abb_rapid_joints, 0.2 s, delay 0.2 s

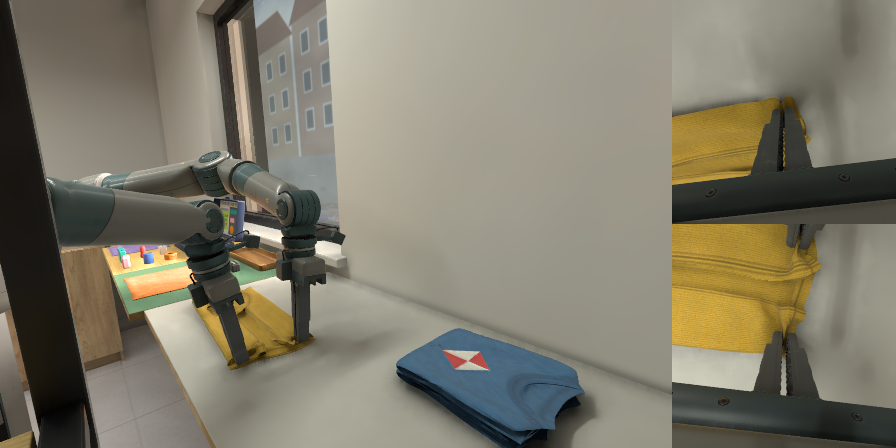R joints 99 26 -106 100 -90 69 -144, 640 -71 18, 14 11 -98, 61 -79 0, 6. L joints 100 3 -117 54 -62 75 82, 740 7 17, -5 -5 -100, 61 -79 1, 4. Torso joints 639. Base. Camera 895 -642 353, -11 98 -17, 99 10 -6
T_ROB_R: MoveAbsJ [99.0,26.0,-105.9,99.6,-90.1,68.8,-144.1], vmax, fine, tool0;
T_ROB_R: g_MoveTo 6.4;
T_ROB_L: MoveAbsJ [99.7,3.2,-116.8,54.2,-62.3,74.9,82.2], vmax, fine, tool0;
T_ROB_L: g_MoveTo 3.6;
Set_torso [638.6];
Set_base [0.0,0.0,0.0];

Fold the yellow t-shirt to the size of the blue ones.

T_ROB_R: MoveAbsJ [100.7,25.9,-105.1,100.7,-88.8,70.4,-143.5], vmax, fine, tool0;
T_ROB_R: g_MoveTo 5.5;
T_ROB_L: MoveAbsJ [101.6,4.5,-116.5,56.5,-61.9,75.8,83.4], vmax, fine, tool0;
T_ROB_L: g_MoveTo 0.0;
Set_base [0.0,0.1,0.0];
